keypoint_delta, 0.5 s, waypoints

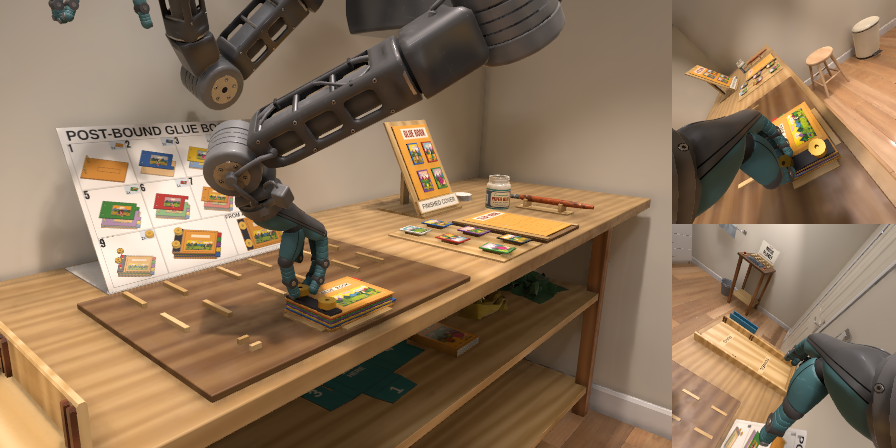R -331 -100 830, 0 100 0, -69 0 -73, 96, tips 15 -12 123, 21 106 124, 4 106 125, -13 107 122. L -48 279 737, -1 100 1, -64 0 -76, 16, tips 16 -31 124, 24 -61 125, 6 -64 125, -10 -43 57. Base. Camera 333, 0 24 97, 100 0 0

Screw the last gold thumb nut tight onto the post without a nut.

R500500500 L496499501504500530501500471t498492498i499503499m500504499r500500500 B500500500
